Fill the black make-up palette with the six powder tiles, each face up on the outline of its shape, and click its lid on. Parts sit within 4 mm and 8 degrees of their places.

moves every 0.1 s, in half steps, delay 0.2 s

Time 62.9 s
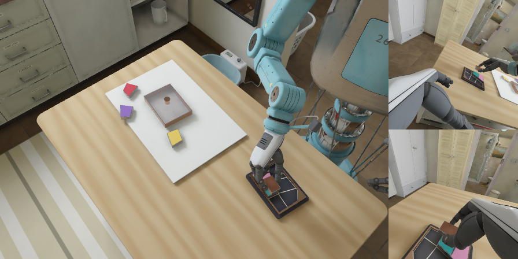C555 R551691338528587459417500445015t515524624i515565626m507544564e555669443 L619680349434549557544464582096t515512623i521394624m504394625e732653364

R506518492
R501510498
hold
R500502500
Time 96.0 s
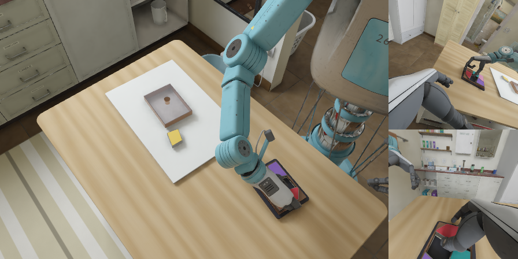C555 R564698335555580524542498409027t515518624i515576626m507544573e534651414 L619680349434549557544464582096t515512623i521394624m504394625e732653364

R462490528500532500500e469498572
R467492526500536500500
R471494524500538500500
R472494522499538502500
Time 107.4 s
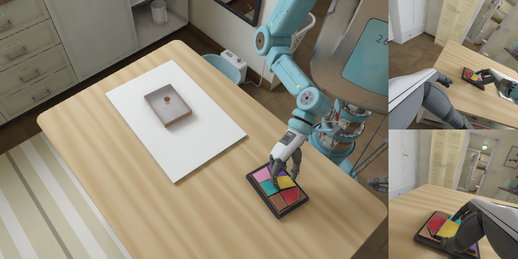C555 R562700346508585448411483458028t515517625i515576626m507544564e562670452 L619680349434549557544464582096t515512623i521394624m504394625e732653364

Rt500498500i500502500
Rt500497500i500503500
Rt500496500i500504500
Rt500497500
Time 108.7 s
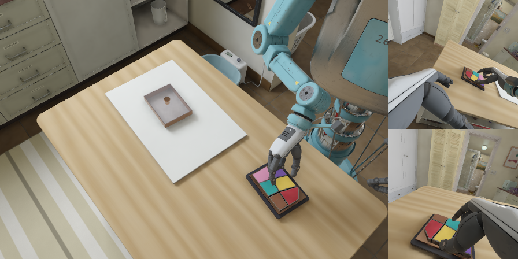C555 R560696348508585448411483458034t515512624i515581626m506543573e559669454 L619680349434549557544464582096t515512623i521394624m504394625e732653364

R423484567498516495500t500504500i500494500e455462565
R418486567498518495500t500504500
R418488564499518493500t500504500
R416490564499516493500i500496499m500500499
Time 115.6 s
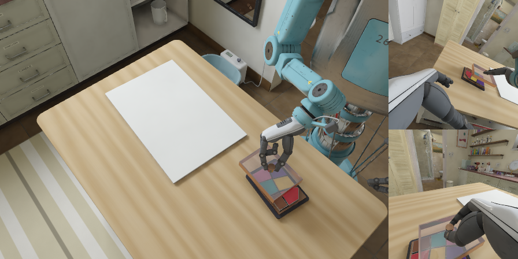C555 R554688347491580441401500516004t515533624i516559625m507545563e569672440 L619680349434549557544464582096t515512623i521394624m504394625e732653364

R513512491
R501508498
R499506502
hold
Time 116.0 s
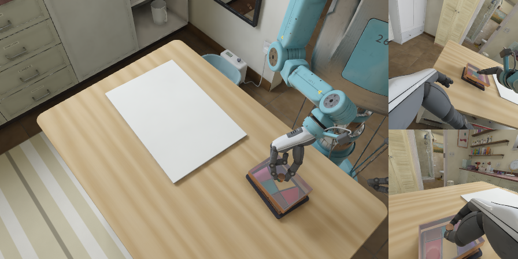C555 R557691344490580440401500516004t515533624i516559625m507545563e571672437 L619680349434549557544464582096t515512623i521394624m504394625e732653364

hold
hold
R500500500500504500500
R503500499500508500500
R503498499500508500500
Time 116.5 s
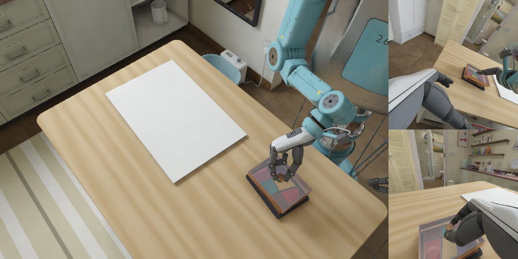C555 R557691345490580440401500516004t515533624i516559625m507545563e571672438 L619680349434549557544464582096t515512623i521394624m504394625e732653364

R503500499500508500500
R503504499
R502506501
R500508500
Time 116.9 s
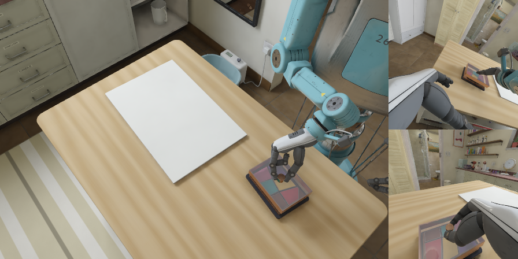C555 R557691344487580441402500522004t515533624i516559625m507545563e573672436 L619680349434549557544464582096t515512623i521394624m504394625e732653364

R500510500
R500510500
R500508500
hold
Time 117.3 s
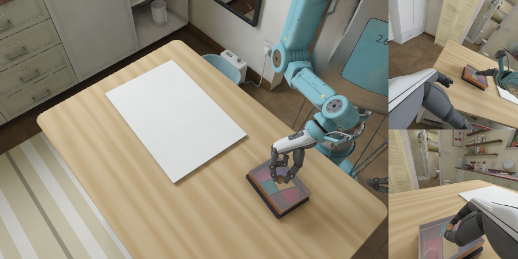C555 R558693344487580441402500522004t515533624i516559625m507545563e573672436 L619680349434549557544464582096t515512623i521394624m504394625e732653364

R500502500
hold
hold
hold
R502500501502500501500
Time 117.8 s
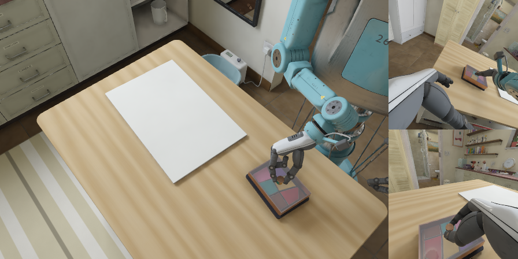C555 R557694344487580441402500522004t515533624i516559625m507545563e574672436 L619680349434549557544464582096t515512623i521394624m504394625e732653364

hold
R500500500501502503500
R500500500
R500504500
R500508500
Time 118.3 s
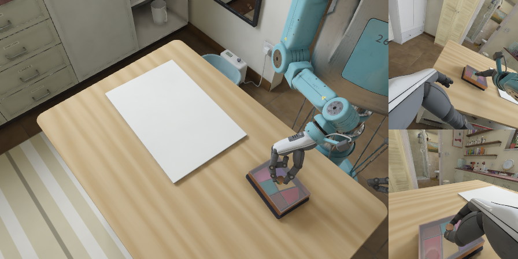C555 R558694344485580442403498523004t515533624i516559625m507545563e574672436 L619680349434549557544464582096t515512623i521394624m504394625e732653364

R500510500
R500512500
R502512501
hold
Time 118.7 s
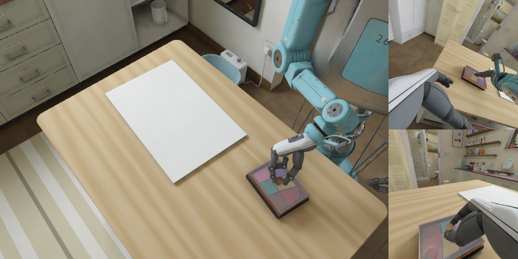C555 R558696344485580442403498523004t515533624i516559625m507545563e574672436 L619680349434549557544464582096t515512623i521394624m504394625e732653364

hold
R500514500
R500520500
R499524502
R500528500
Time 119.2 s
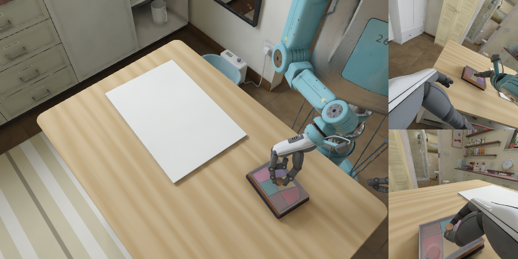C555 R558696344485580441403498523004t516534624i516559625m507545563e574672437 L619680349434549557544464582096t515512623i521394624m504394625e732653364

R500532500
R500534500
R500536500
Re495500497
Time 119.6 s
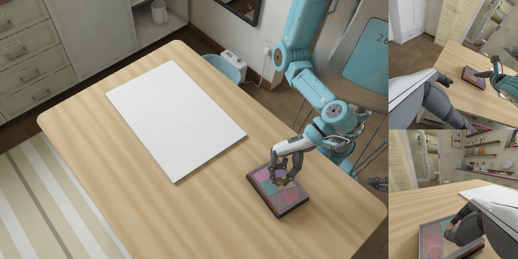C555 R558697344485579440403498523004t517533623i516559625m507545563e574672437 L620680350434549557544464582096t515512623i521394624m504394625e732653364

R501538498
R501536498
R501526498
R501516498
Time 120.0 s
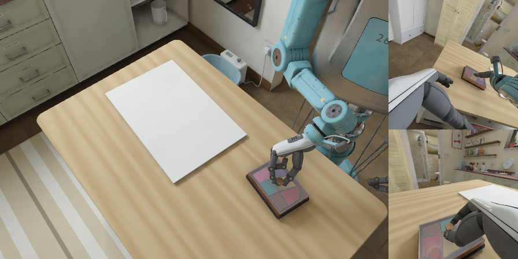C555 R558697345484578440403498523004t517533623i516559625m507545563e573672437 L619680350434549557544464582096t515512623i521394624m504394625e732653364

R500506500
R500498500
R500496500
R501494498
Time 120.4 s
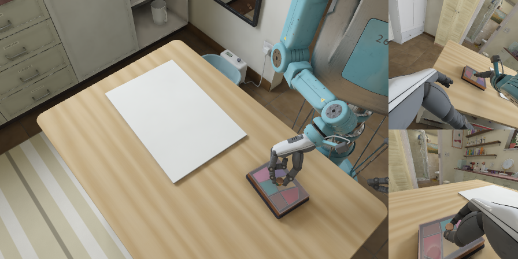C555 R558697344485580441403498522004t517533623i516559625m507545563e574673437 L619681349434549557544464582096t515512623i521394624m504394625e732653364

hold
hold
hold
hold
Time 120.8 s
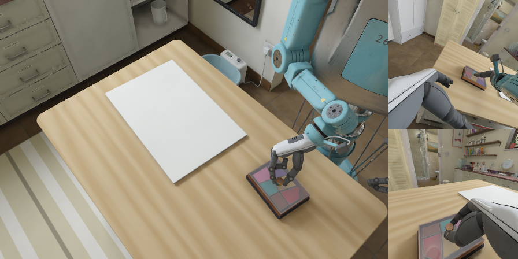C555 R558697344485580442403498523004t516533623i516559625m507545563e574672436 L619680349434549557544464582096t515512623i521394624m504394625e732653364

Rt501507498i501493498
R501500503t501500500i500499500
Rt500499500i500501500
Rt500498500i500501500
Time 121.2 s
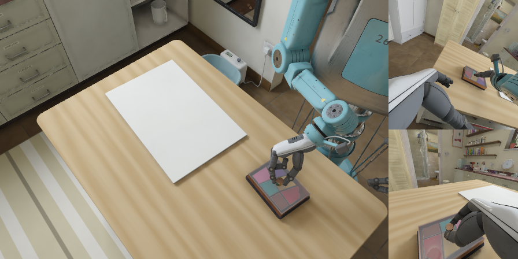C555 R558696344485580442403498523004t515533623i516560625m507545563e574672436 L619680349434549557544464582096t515512623i521394624m504394625e732653364

R500498500t500498500i500502500
Rt500498500i500502500
Rt501495500i500506499m500499504
Rt501494501i500505500
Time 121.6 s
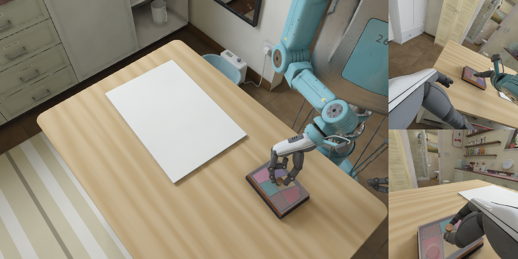C555 R558696344485580442403498523009t515530624i515562626m507545563e574672436 L619680349434549557544464582096t515512623i521394624m504394625e732653364

Rt500496501m499499508
R500498500t500497500i500504500m499499507
R500484500t500493500i500508500m500500506
R497466501t500488500i500513500m500500502
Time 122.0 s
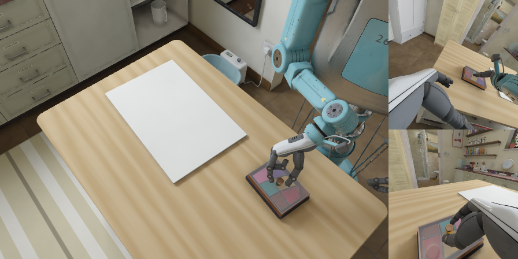C555 R558696344485580442403498523016t515525625i515568625m506543569e574672436 L619680349434549557544464582096t515512623i521394624m504394625e732653364

R479452506m500500502
R460444509e470498497
R435442515e453494500
R420444519e448492506
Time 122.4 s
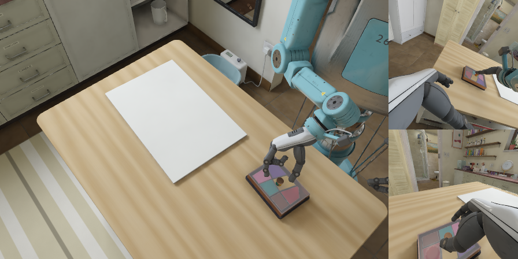C555 R555688345485580442403498523032t515514625i515580625m506543573e573672436 L619680349434549557544464582096t515512623i521394624m504394625e732653364

R420452519e452492508
R430462517e459492507
R447474512e469492505
R465484508
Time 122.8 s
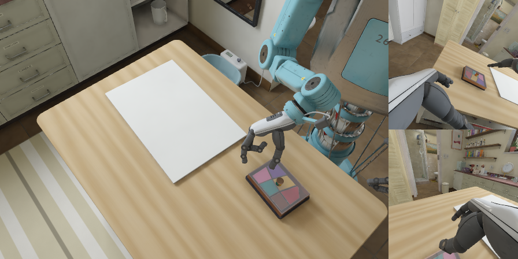C555 R537676349486580442403499522034t515513624i516581625m506543574e561670437 L619680349434549557544464582096t515512623i521394624m504394625e732653364

R480492504
R490496502
hold
hold
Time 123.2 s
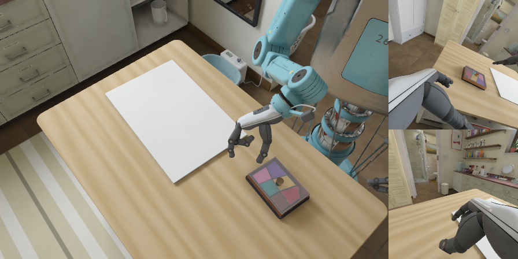C555 R532674350485580442403499523034t515513624i516581625m506543574e558670437 L619680349434549557544464582096t515512623i521394624m504394625e732653364

R500500500
hold
hold
hold
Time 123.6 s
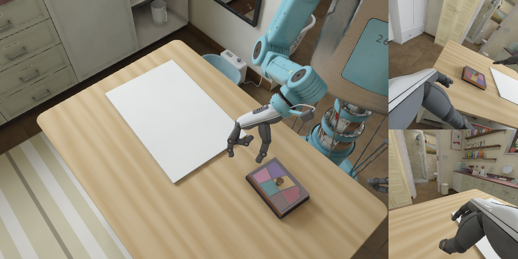C555 R532674350485580442403498523034t515513624i516581625m506543574e558670437 L619680349434549557544464582096t515512623i521394624m504394625e732653364

hold
hold
hold
hold
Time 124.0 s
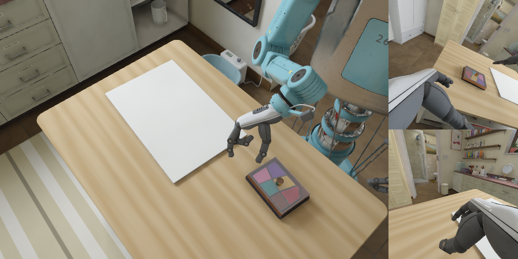C555 R532674350485580442403498523034t515513624i516581625m506543574e558670437 L619680349434549557544464582096t515512623i521394624m504394625e732653364

done
